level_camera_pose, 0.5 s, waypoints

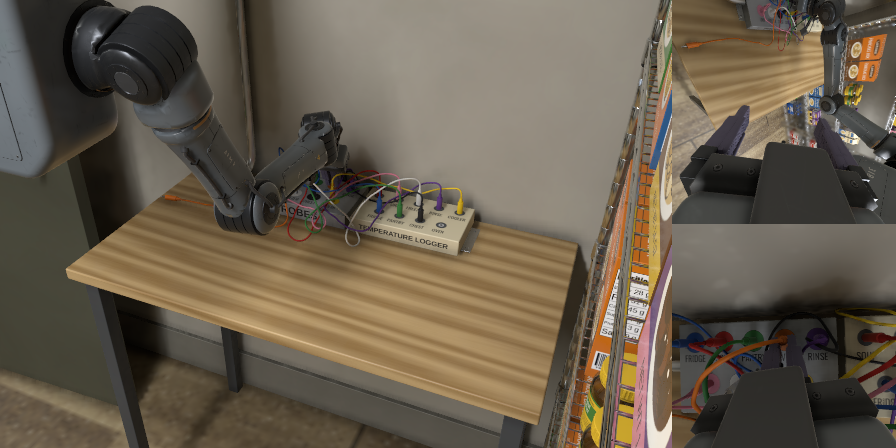R -11 777 1406, 14 87 48, 96 0 -28, 11. L -491 471 1291, 68 68 -26, 48 -69 -55, 94. Base. Camera 844, 0 54 84, 100 0 0
R497694602514587548596500472011 L377618573568568474548431445094 B500500500

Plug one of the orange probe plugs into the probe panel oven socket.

R497699600513589545596500472000
